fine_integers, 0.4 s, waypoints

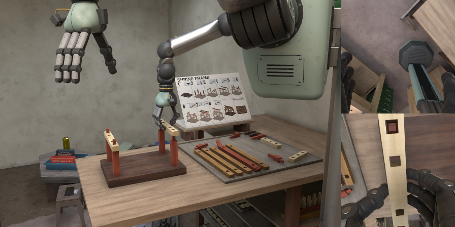R 565 -270 186, 2 2 -100, 67 74 3, 21, tips 0 -20 144, 23 18 147, 0 18 146, -23 18 147. L 429 316 485, 0 0 -100, 0 -100 0, 126, tips 0 76 145, 23 -74 147, 0 -74 147, -23 -74 147. Base. Camera -62 863 559, 46 -86 -24, -89 -46 -3
56467,-27041,18649,11320,29232,422,2077,0,-2016,14439,2303,1824,14650,0,1831,14630,-2303,1813,14661,42903,31602,48532,31409,5,-33,12610,0,7574,14486,2303,-7409,14653,0,-7409,14653,-2303,-7409,14653,0,0,0

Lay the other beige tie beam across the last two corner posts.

56507,-27004,17708,11323,29232,417,622,0,-411,13836,2303,843,14349,0,962,14381,-2303,826,14359,42904,31605,48531,31417,6,-27,12610,0,7575,14485,2303,-7410,14652,0,-7410,14652,-2303,-7410,14652,8,1,-1
